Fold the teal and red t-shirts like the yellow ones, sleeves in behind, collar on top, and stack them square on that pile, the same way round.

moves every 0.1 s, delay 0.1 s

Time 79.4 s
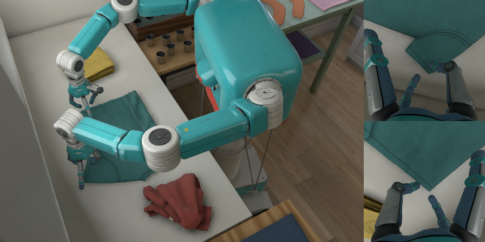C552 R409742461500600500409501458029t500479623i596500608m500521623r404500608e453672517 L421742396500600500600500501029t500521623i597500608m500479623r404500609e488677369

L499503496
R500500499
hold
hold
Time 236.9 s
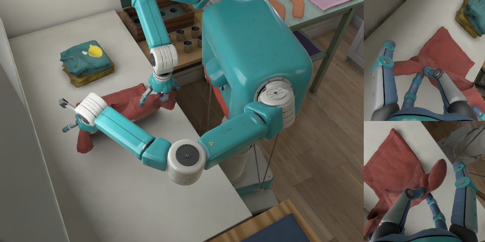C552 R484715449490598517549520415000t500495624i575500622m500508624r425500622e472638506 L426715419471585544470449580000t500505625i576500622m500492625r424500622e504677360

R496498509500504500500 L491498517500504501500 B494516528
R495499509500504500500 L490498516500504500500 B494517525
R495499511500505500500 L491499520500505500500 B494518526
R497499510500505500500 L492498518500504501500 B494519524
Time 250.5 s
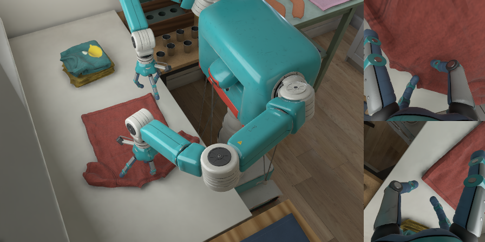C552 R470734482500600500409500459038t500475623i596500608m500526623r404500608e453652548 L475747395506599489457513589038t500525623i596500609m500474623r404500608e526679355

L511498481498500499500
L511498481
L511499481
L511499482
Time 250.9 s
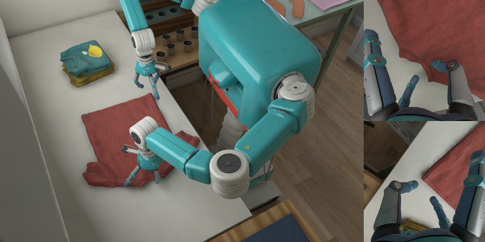C552 R470734482500600500409500459038t500475623i596500608m500526623r404500608e453652548 L479747386506599487457515589038t500525623i596500609m500474623r404500608e531678349

L510499484
L509498487
L508497490500502500500
L506495494501503500500
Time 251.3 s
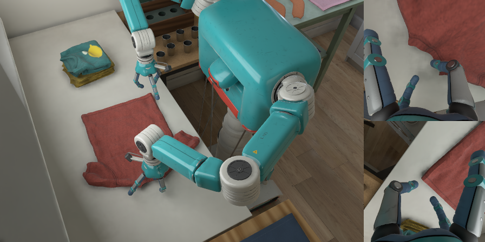C552 R470734482500600500409500459038t500475623i596500608m500526623r404500608e453652548 L483747380506599487458515590038t500525623i596500609m500474623r404500608e536677345

L506491497502504500500
L506487498502506500500
L507484499502506500500
L507482500501505501500
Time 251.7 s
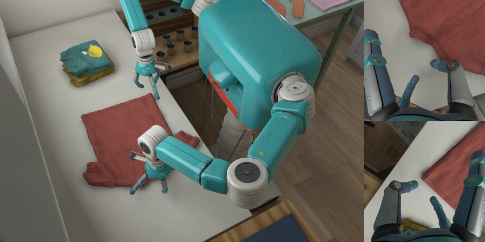C552 R470734482500600500409500459038t500475623i596500608m500526623r404500608e453652548 L485742378506599489465512593038t500525623i596500609m500474623r404500608e540675342

L506482501501505501500
L505483501502504500500
L503489501
hold
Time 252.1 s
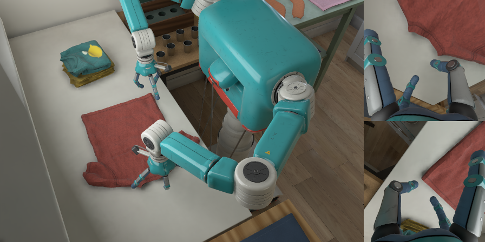C552 R470734482500600500409500459038t500475623i596500608m500526623r404500608e453652548 L487736379504600491470510595038t500525623i596500609m500474623r404500608e543671341

hold
L505496505500504500500
L509493510501507500500
L511492513502509501500
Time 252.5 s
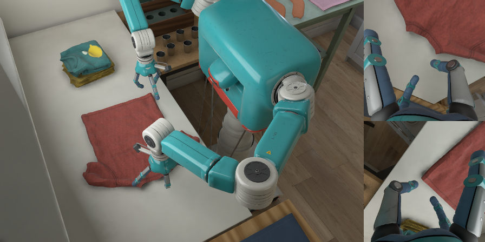C552 R470734482500600500409500459038t500475623i596500608m500526623r404500608e453652548 L489735381504600492475509596038t500525623i596500609m500474623r404500608e543671341

L512492515502511501500
L513491517503512501500
L514491520503513500500
L515492522503514500500
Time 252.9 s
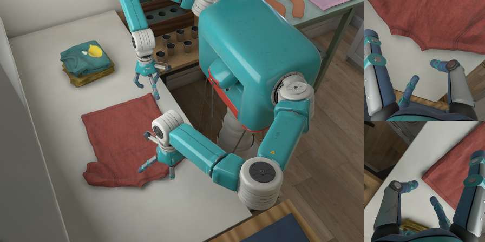C552 R470734482500600500409500459038t500475623i596500608m500526623r404500608e453652548 L494732388502600495493505600038t500525623i596500609m500474623r404500608e545669340

L515493524503515501500
L514495525503516501500
L513497526503516500500
L513498528502516500500
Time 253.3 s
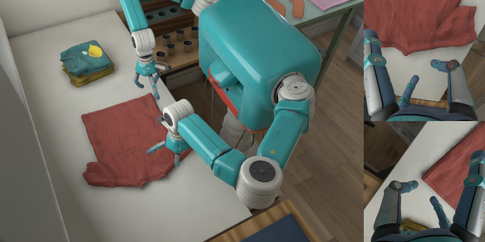C552 R470734482500600500409500459038t500475623i596500608m500526623r404500608e453652548 L500730399500600500517500599038t500525623i596500609m500474623r404500608e543669341

L512499529500517500500e484498510
L511500529500516500500
L510500529500515500500
L509501528500515500500
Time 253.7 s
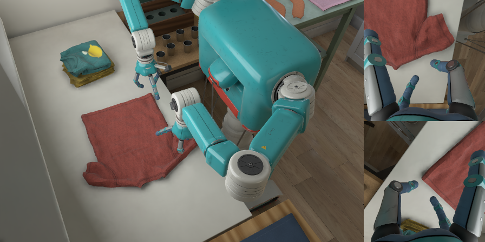C552 R470734482500600500409500459038t500475623i596500608m500526623r404500608e453652547 L506730411500600500541500591038t500525623i596500609m500474623r404500608e536669346

L507501528500514500500
L506502526500513500500
L505502523500512500500
L504502520500510500500
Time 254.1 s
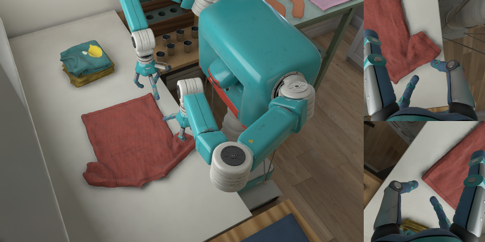C552 R470734482500600500409500459038t500475623i596500608m500526623r404500608e453652547 L508731423500600500559500581038t500525623i596500609m500474623r404500608e528671353

L504502517500508500500
L503501510
L501500504
hold
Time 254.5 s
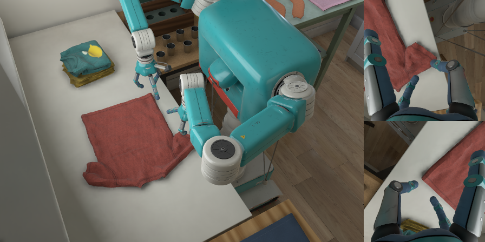C552 R470734482500600500409500458038t500475623i596500608m500526623r404500608e453652547 L509732427500600500564500577038t500525623i596500609m500474623r404500608e524672357

hold
R501502498499500502500 L501502501499499501500
R501506495498500503500 L502505501498498501500
R501509494498499504500 L502508502497496502500
R502510495498499504500 L501511503497495503500
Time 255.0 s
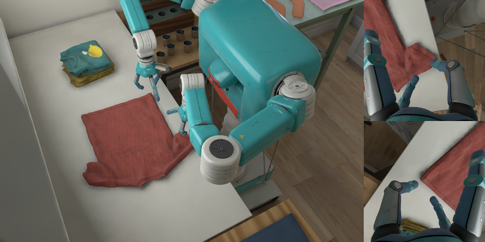C552 R470736480497600498409497458038t500475623i596500608m500526623r404500608e453653545 L509734428499600498562503578038t500525623i596500609m500474623r404500608e523673358

R502512495498499505500 L501513503496495503500
R502513495497499505500 L501515502495495503500
R501513497497499505500 L501516501495495503500
R500514499498499504500 L501516501496495503500
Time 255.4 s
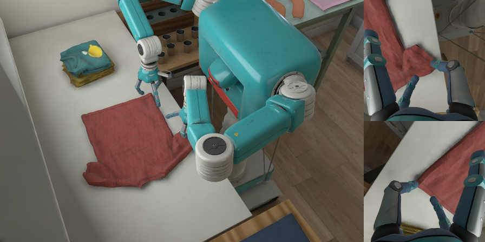C552 R470742478490599495410489457038t500475623i596500608m500526623r404500608e451657542 L510741428495599491556510582038t500525623i596500609m500474623r404500608e520676362

R500513499 L501515501
R501512500 L500514500
R501510500 L500513500
R500508500 L500510500
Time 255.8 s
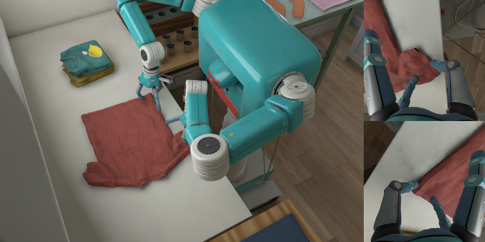C552 R470748478488599494411486457038t500475623i596500608m500526623r404500608e450661540 L510748428493599488553514584038t500525623i596500609m500474623r404500608e519681364

R500504501 L501505500
L501501500
hold
hold
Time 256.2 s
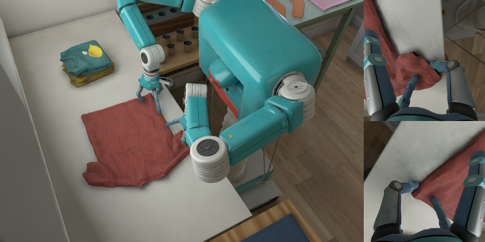C552 R470750478488599494411486457037t500475623i596500608m500526623r404500608e450662540 L510750429493599489553513584037t500524623i596500609m500474623r404500608e519682364

R500500500t500504500m500496500 L500500499t500496501m500505500
R499500499 L499500498
R498500499 L499500497
R498500499t500503500m500496500 L499501497t500495500m500505500
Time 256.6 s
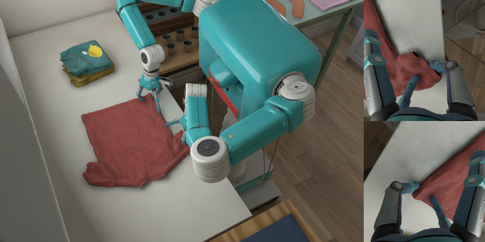C552 R470750478488599494411486457031t500479622i596500608m500523623r404500608e450662540 L509750428493599489553513584030t500521623i596500609m500478623r404500608e519682363

R498500499t500503501m500496501 Lt500495500m500505500
R498500499t500503501m500496501 L499501497t500495500m500505500
R498500499t500503501m500495500 Lt500496500m500505500
R498501499t500504501m500494500 L499500498t500496500m500505500
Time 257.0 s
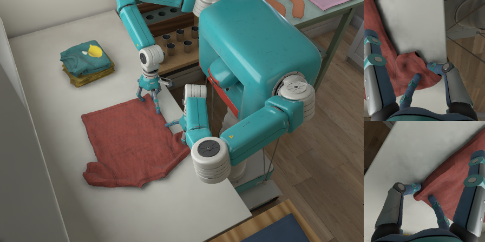C552 R469750477488599494411486456023t500482623i596500608m500519624r404500608e450662540 L509750427493599489553513584019t500515623i596500609m500483623r404500608e520682363

R498501499t500504500m500494499 L499500498t500496501m500505500
R498501499t500504501m500494500 L500500498t500496501m500506500
R498501499t500504500m500494499 L500500498t500496501m500506500
R498501499t500504501m500495500 L499501498t500495500m500506500
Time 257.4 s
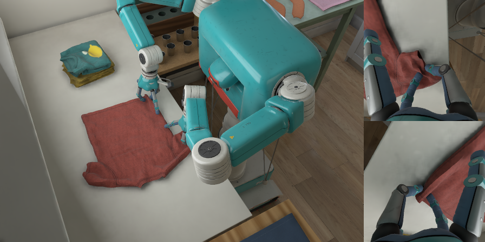C552 R468750477488599494411486457012t500488623i596500608m500513623r404500608e450663540 L508750427493599489553514584009t500510623i596500609m500488624r404500608e520682362

Rt500504500m500494499 Lt500495500m500506499
Rt500504501m500495500 L500500499t500495500m500507499
Rt500504500m500494499 Lt500495500m500507500
Rt500505500m500493499 Lt500494500m500502499
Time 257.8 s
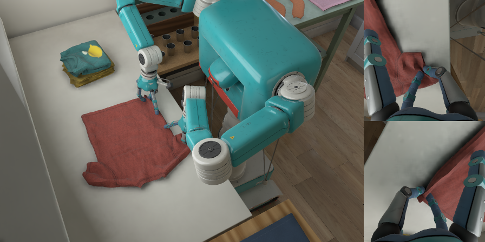C552 R468750477488599494411486457004t500493623i596500608m500510624r404500608e450663540 L508750426493599488553514584001t500506624i596500609m500491625r404500608e520682362

R500501500t500506500m500497499 Lt500494497m500510495
Rt500506500 Lt500483489i496500503m500524484r503500503
Rt500506496i500500501m500488494 Lt500476482i495500504m500536472r505500504
Rt500515489i497500503m500473483r503500502 Lt500473479i495500504m500539467r505500504
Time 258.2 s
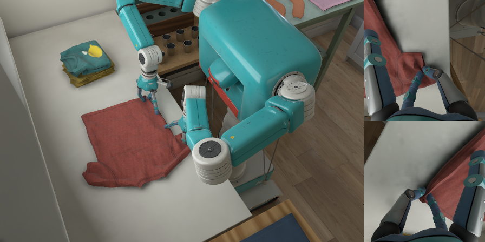C552 R468750477487599494411486457001t500496625i596500608m500511625r404500608e450663540 L508750426492599488553514584000t500504624i594500610m500491625r404500609e520682362

Rt500522482i495500504m500463471r505500504 Li495500504r505500504
Rt500525480i493500506m500462468r505500505 L501501500i495500504r505500504
Ri493500505r505500504 Li495500504r505500504
Ri495500503r505500504 Li494500504r506500504
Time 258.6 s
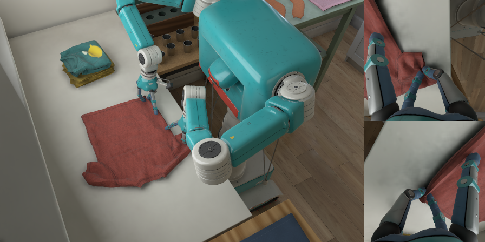C552 R468750477487599494411486457000t500496624i590500614m500509625r408500612e450663540 L508750426492599488553514584000t500504624i589500614m500492625r410500614e520681362

R500499500501500499500r507500505 L500498499i494500504r506500504
R499497500502500498500i499500500 L498494499501502499500i494500504r505500503
R498494499502500497500 L496490498503503498500i494500503r505500503
R497491499502500496500e502491499 L496487498503503498500
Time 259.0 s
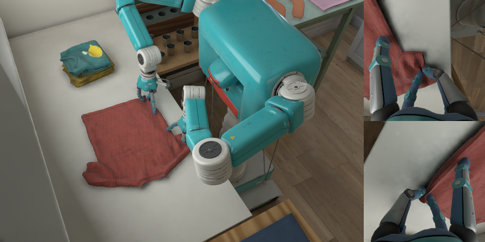C552 R467749476489599495411488456000t500496624i582500619m500509625r417500619e450662539 L507749426493599490554512583000t500504624i583500619m500492625r417500618e521680361

R497490499502500495500i503500498e502492500 L496486498503503498500r503500502e504487495
R497490499502500496500 L495485498503504498500i496500502r503500501e504488496
R498491499502500496500 L496487498502503498500r502500501
R499493499502500497500 L497490498502502499500
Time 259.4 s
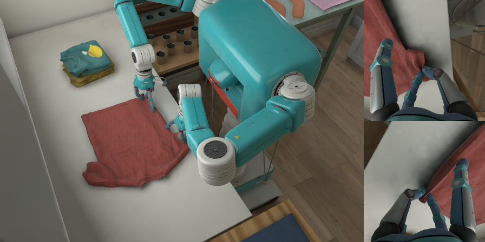C552 R466746476496600498410495456000t500496624i581500620m500509625r418500619e450659540 L505743425496600494559507580000t500504624i578500621m500492625r421500620e523676358

R499495499 L498493499r502500501
hold
L501498500500501500500
hold
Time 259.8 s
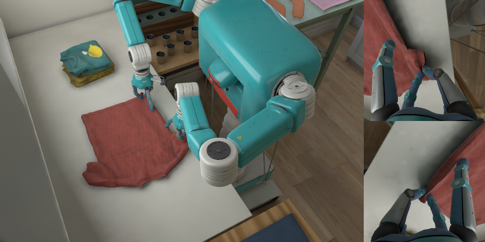C552 R465744476498600499410498456000t500495624i581500620m500509625r418500619e451658540 L504741425497600496560505580000t500504624i576500622m500492625r422500621e523675357

Lr501500500
hold
R500498500500500499500 L498496500501501499500r501500500
R498496499501500497500 L496493498501503498500r501500500
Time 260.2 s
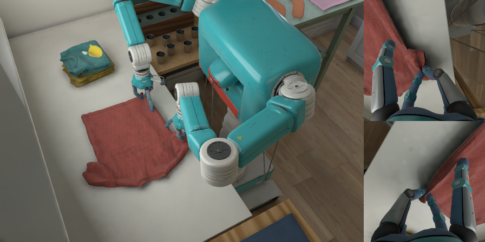C552 R465744475498600499410498456000t500495624i582500620m500509625r418500619e451658540 L504741424498600497561504579000t500504624i576500622m500492625r424500622e524675357

R497495499502500497500 L494490497501505498500
R497495499502500497500 L493489496502507498500
R496495498502501496500 L492489496502507498500
R495496498502501496500 L490489495502507498500
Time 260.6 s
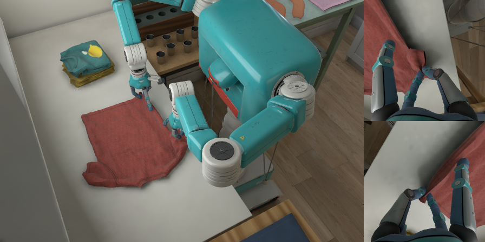C552 R464742475504600502410505457000t500495624i582500620m500509625r418500619e450658539 L501737423501600499568500573000t500504624i576500622m500492625r425500622e525673356

R494496497502500496500 L489490494502508497500t500474480
R494496497502500495500 L488491494503509497500
R493497497503500495500 L487493494503510497500
R493498497503500495500 L486496493503510496500
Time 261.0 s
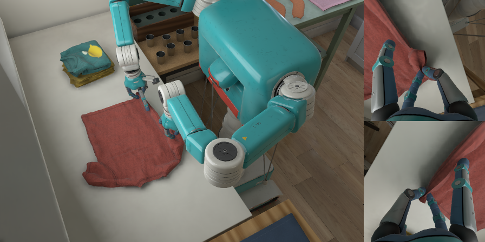C552 R461741473511599506411513457000t500495624i582500619m500508624r418500619e450660538 L495733420505600503577494563000t500504624i576500622m500492625r425500622e526672355

R492498496503501495500 L485499493503510495500
R491499495503501494500 L484500492504511495500
R490500495503500494500 L483501491504512495500
R490501496503500494500 L482502491504512495500
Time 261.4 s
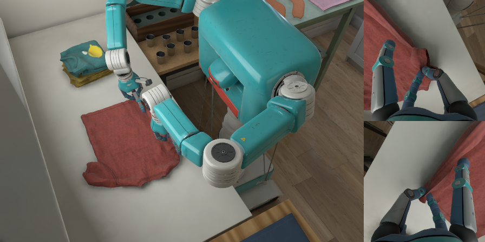C552 R457741471520597510412522458000t500495624i582500619m500508624r418500619e449663534 L488734417514599507586484549000t500503624i576500622m500492625r425500622e524674356

R491502496503501494500 L482502492503511495500
R491502496503501494500 L483503492503511495500
R492502496503500495500 L485504492503510495500
R493502496503500496500 L487505493502509496500
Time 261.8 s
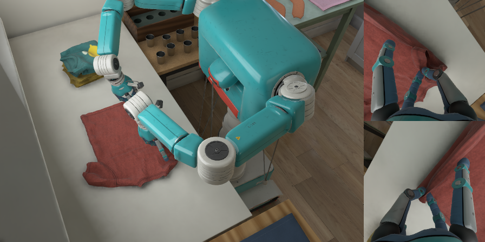C552 R452743470529595514414532460000t500495624i582500619m500508624r417500619e449667530 L480736413524597508591475533000t500502623i576500622m500492625r425500622e521677360

R494502497502500496500 L488505495501508496500
R494502498502500497500 L489506495501506496500
R495503498502500497500 L490507495501505497500t500477481
R496503498502501497500 L492508495501506497500
